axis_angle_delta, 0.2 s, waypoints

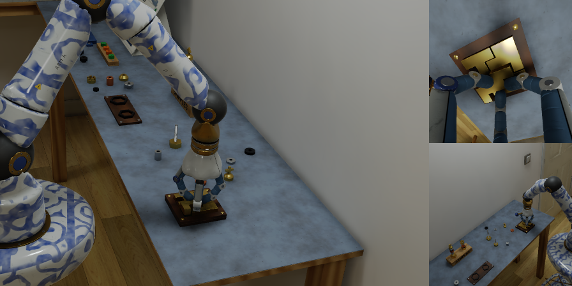R 462 76 29, -3 4 -100, 71 -70 -5, 16, tips 0 -21 134, 13 7 133, -11 6 132. Base. Camera 194 -1118 881, 21 85 -49, 98 -19 8

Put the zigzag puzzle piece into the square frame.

position: 0.0 0.0 -0.4; rotation: -0.54 -0.65 0.53 0.5; gripper: 0.1; thumb: 0.0 1.3 -0.8; index: -1.0 -0.9 -0.7; middle: 0.8 -1.1 -0.9
base: 0.0 0.0 0.0
